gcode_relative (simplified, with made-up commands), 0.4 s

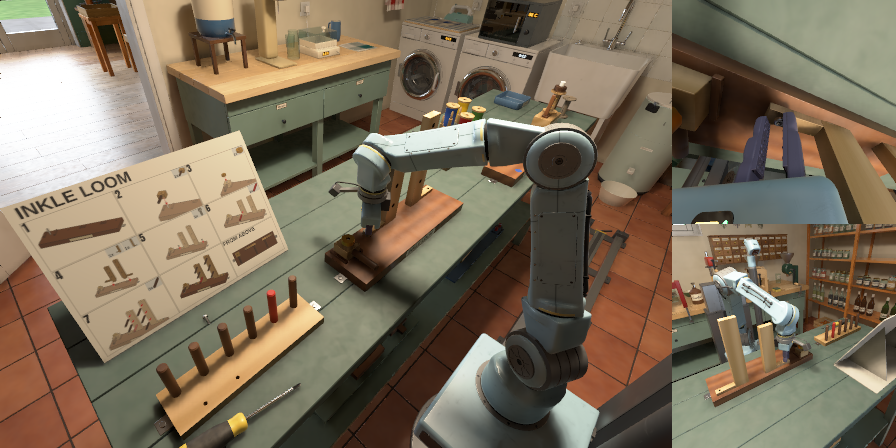R 514 34 53, -1 -4 -100, 62 -78 3, 17. Camera 140 576 601, 51 -57 -65, -72 -70 5

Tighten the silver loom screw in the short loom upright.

G91 G1 X2.4 Y3.7 Z-0.2 A1.0 B2.0 C45.9 S16.5
